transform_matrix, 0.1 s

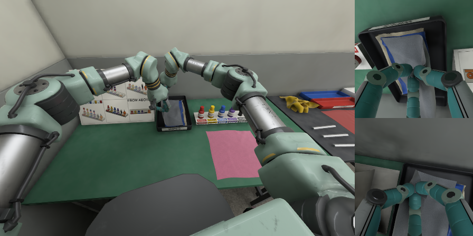R 755 -149 141, 54 11 -84, -44 -81 -39, 2, tips 0 -8 146, 10 5 147, -6 6 146. L 578 -104 124, 10 -25 -96, -9 96 -26, 3, tips 0 8 146, 9 -5 147, -8 -6 147. Base. Head -17 43. Camera 107 -26 506, 70 -22 -69, -30 -96 0
right matrix: 0.717 -0.445 0.537 0.755 -0.582 -0.806 0.109 -0.149 0.384 -0.391 -0.836 0.141; gripper: 0.002; thumb: 0.000 -0.008 0.146; index: 0.010 0.005 0.147; middle: -0.006 0.006 0.146
left matrix: -0.991 -0.092 0.099 0.578 -0.114 0.961 -0.250 -0.104 -0.072 -0.259 -0.963 0.124; gripper: 0.003; thumb: 0.000 0.008 0.146; index: 0.009 -0.005 0.147; middle: -0.008 -0.006 0.147
base: 0.000 0.000 0.000
head: -0.300 0.750

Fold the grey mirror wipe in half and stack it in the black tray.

right matrix: 0.722 -0.438 0.535 0.757 -0.576 -0.809 0.115 -0.144 0.383 -0.391 -0.837 0.133; gripper: 0.000; thumb: 0.000 -0.003 0.144; index: 0.004 0.003 0.144; middle: -0.004 0.002 0.144
left matrix: -0.991 -0.097 0.097 0.579 -0.118 0.961 -0.250 -0.097 -0.069 -0.259 -0.963 0.117; gripper: 0.000; thumb: 0.000 0.005 0.144; index: 0.004 -0.002 0.144; middle: -0.004 -0.002 0.144
head: -0.302 0.750
